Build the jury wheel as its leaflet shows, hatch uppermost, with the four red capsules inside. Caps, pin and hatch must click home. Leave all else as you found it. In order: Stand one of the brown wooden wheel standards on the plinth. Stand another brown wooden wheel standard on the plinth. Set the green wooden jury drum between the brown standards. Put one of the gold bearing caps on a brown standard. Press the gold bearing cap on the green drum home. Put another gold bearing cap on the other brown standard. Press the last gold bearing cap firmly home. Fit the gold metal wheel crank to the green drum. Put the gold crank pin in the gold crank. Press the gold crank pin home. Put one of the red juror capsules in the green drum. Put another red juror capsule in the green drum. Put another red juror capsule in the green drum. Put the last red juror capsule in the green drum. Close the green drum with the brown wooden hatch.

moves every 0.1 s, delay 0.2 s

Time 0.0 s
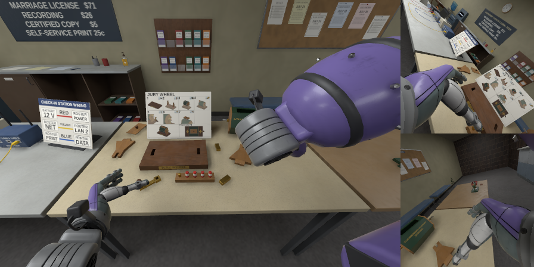C535 R551561330504568574600500495096t515488623i521606624m504606625r487607622e585493291 L447585316545531584589484458096t515512623i521394624m504394625r487393622e440610203 E485535

hold
Rm500498500
Ri498500500m500481499r500489501
Ri496500500m500456485r500458494
Ri495500500m502444462r502436467
Rm502457456r503448447
Ri498500500m502481468r502476456
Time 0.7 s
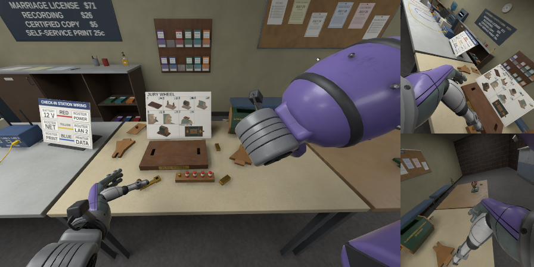C535 R551561330504568574600500495081t515488623i518606624m504563611r488565615e585493291 L447585316545531584589484458096t515512623i521394624m504394625r487393622e440610203 E485535

Rm501495486r501496478
Rm500499493r500499493
Rm500500495r500500495
B503501498
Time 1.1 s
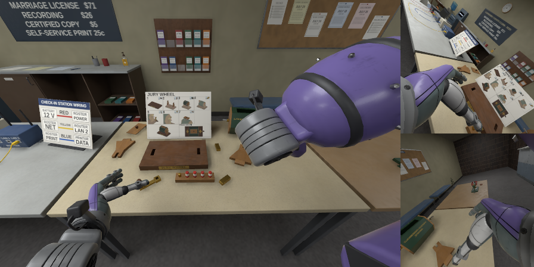C535 R551561330504568574600500495072t515488623i516605624m506543579r490540571e585493291 L447585316545531584589484458096t515512623i521394624m504394625r487393622e440610203 E485535

B512504494
B525508487
B537511481
B546514476
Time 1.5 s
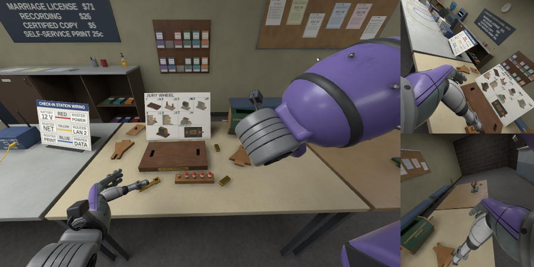C534 R551561330503567574600500495072t515488623i516605624m506544574r490540567e584493292 L446585316545531584589484458096t515512623i521394624m504394625r487393622e439610205 E485535

B553516472
B560518468
B563519467
B562518467
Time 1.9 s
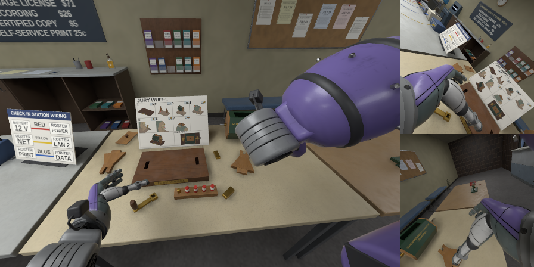C535 R551561330503567574600500495072t515488623i516605624m506544574r490540566e585493292 L446585316545531584589484458096t515512623i521394624m504394625r487393622e440610204 E485535

B559517469
B553516472
B546514475
B536511481
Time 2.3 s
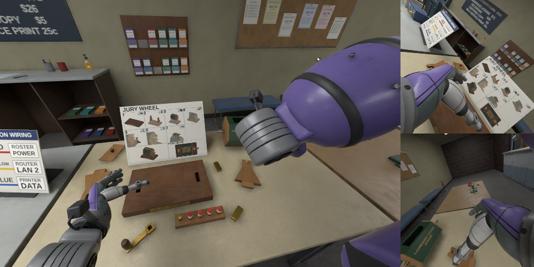C535 R551561330504568574600500495072t515488623i516605624m506544574r490540566e585493291 L447585316545531584589484458096t515512623i521394624m504394625r487393622e440610203 E485535

B524507487
B513504493
hold
hold
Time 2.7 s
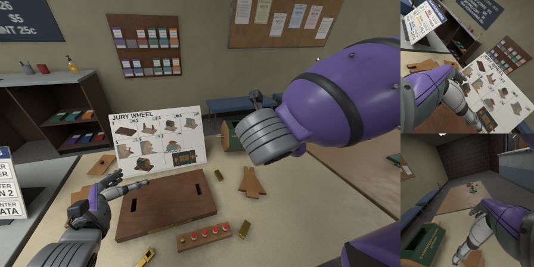C535 R551561330504568573600500495072t515488623i516605624m506544574r490540566e586493290 L447586316545531584589484458096t515512623i521394624m504394625r487393622e441610202 E485535

hold
hold
hold
hold
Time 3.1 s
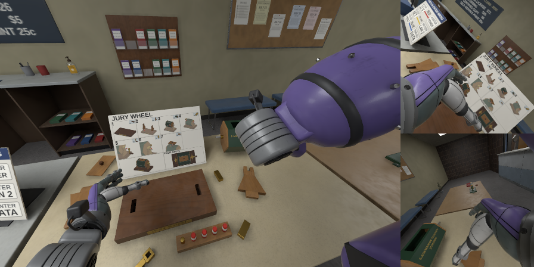C535 R551561330504568574600500495072t515488623i516605624m506544574r490540566e585493291 L446585316545531584589484458096t515512623i521394624m504394625r487393622e440610204 E485535

hold
R502512506498501500500t500503501i500497501
R503526514495502501500t500509501i499492501
R504541521492502501500t500511501i499489501
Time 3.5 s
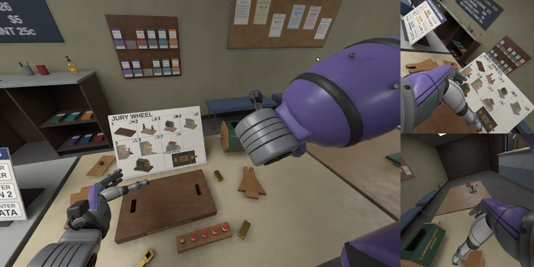C535 R552563331504568573600500494071t515488623i516605624m506544574r490540566e585494292 L447585316545531584589484458096t515512623i521394624m504394625r487393622e440610204 E485535

R506549525490503501500t500506500i500493500
R507554527489503501500t500504500i500495500
R506555528489503501500t500505501i500494501r500500499e496536519
R506557529490503502500t500515501i500485501m500500497r500500497e497542518
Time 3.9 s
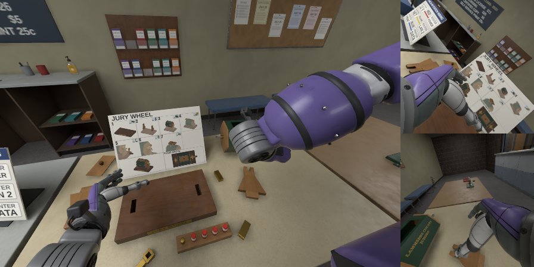C535 R554580339506576564600500490056t515498624i515595625m506544574r490540566e582500297 L447585316545531584589484458096t515512623i521394624m504394625r487393622e440610203 E485535

R507556528490503502500t500502500i500499500m501500500r501500500e492537516
R506553527490502501500i500504499m500500501r500500501e486532514
R506551526490503501500
R504540521492502502500
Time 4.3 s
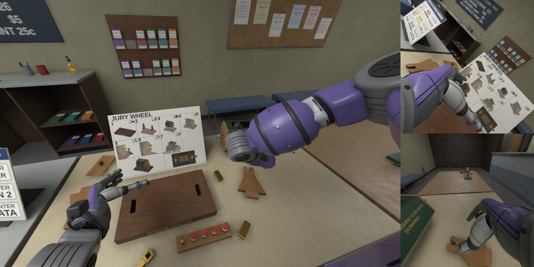C535 R557604351507586551599500486044t515506625i515586626m506544573r490540565e579515305 L447585316545531584589484458096t515512623i521394624m504394625r487393622e440610203 E485535

R503530515494501502500i500501500
R501513507
R500505502
hold
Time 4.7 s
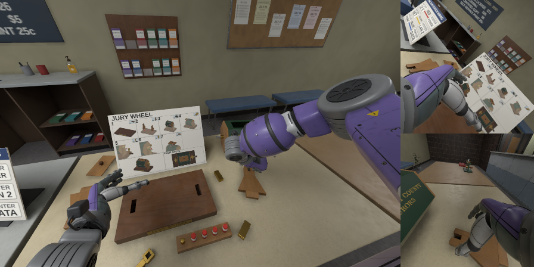C535 R558620358507591541598500483051t515502624i515592625m506544575r490540566e572527310 L447585316545531584589484458096t515512623i521394624m504394625r487393622e440610203 E485535

hold
R501508502t500502500i500496500
R501517504500501500500t500505500i500494500
R501522504i500494500
R501522504t500505500i500494500
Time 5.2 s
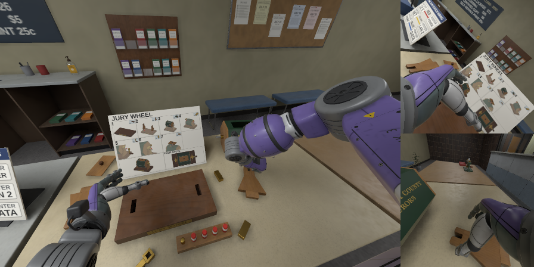C535 R559622359507591541598500483050t515502624i515590625m506544575r490540566e570530311 L447585316545531584589484458096t515512623i521394624m504394625r487393622e440610204 E485535

R501519504t500504500i500494500
R501515503t500504500i500494500e496514501
R500508502t500504500i500494500e499509500
Rt500504500i500495500
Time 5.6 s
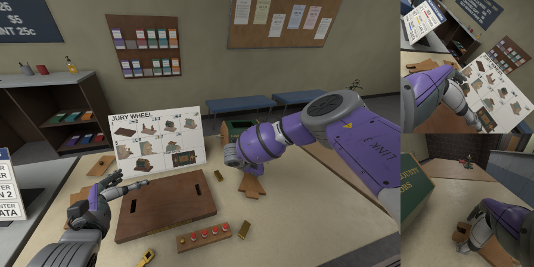C535 R559631361508591541598500482040t515508624i515583625m506544575r490540566e567536312 L447585316545531584589484458096t515512623i521394624m504394625r487393622e440610203 E485535

Rt500504500i500495500
Rt500504500i500495500
Rt500504500i500495500
Rt499504500i500495500
